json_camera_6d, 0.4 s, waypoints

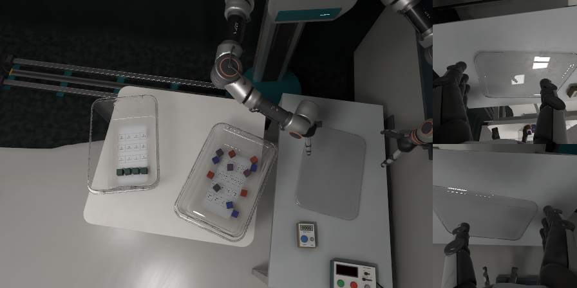R 401 -34 1281, 29 36 89, 4 -93 37, 126, tips 0 -75 145, 23 74 147, 0 74 147, -23 74 146. L 736 21 1256, -21 30 93, -32 88 -36, 126, tips 0 75 145, 23 -74 146, 0 -74 146, -23 -74 147. Base. Camera 2010, 0 -34 -94
{"right": {"position": [0.401, -0.034, 1.281], "rotation": [-0.958, 0.073, 0.278, 0.036, -0.929, 0.368], "gripper": 0.126, "thumb": [0.000, -0.075, 0.145], "index": [0.023, 0.074, 0.147], "middle": [0.000, 0.074, 0.147], "ring": [-0.023, 0.074, 0.146]}, "left": {"position": [0.736, 0.021, 1.256], "rotation": [0.924, 0.371, 0.091, -0.318, 0.878, -0.358], "gripper": 0.126, "thumb": [0.000, 0.075, 0.145], "index": [0.023, -0.074, 0.146], "middle": [0.000, -0.074, 0.146], "ring": [-0.023, -0.074, 0.147]}, "base": [0.000, 0.000, 0.000]}

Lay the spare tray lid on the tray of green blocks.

{"right": {"position": [0.398, -0.007, 1.362], "rotation": [-0.991, -0.047, 0.124, 0.087, -0.935, 0.343], "gripper": 0.126, "thumb": [0.000, -0.076, 0.145], "index": [0.023, 0.074, 0.147], "middle": [0.000, 0.074, 0.147], "ring": [-0.023, 0.074, 0.147]}, "left": {"position": [0.744, 0.078, 1.326], "rotation": [0.913, 0.394, -0.109, -0.408, 0.857, -0.316], "gripper": 0.126, "thumb": [0.000, 0.075, 0.145], "index": [0.023, -0.074, 0.147], "middle": [0.000, -0.074, 0.147], "ring": [-0.023, -0.074, 0.147]}, "base": [0.000, 0.000, 0.000]}
